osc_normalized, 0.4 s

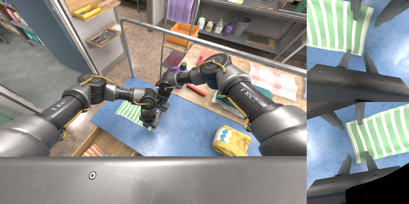R 472 -25 902, -25 20 -95, 53 85 4, 40. L 391 25 904, 5 1 -100, -52 -86 -4, 40. Base. Head 0 58. Camera 119 0 1625, 53 0 -85, 0 -100 0

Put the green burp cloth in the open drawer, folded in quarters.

[-0.001, 0.003, -0.018, -0.002, 0.003, 0.007, 0.28, 0.006, -0.012, -0.019, 0.001, 0.004, 0.012, 0.28, 0.000, 0.000, 0.000, 0.000, 0.000]
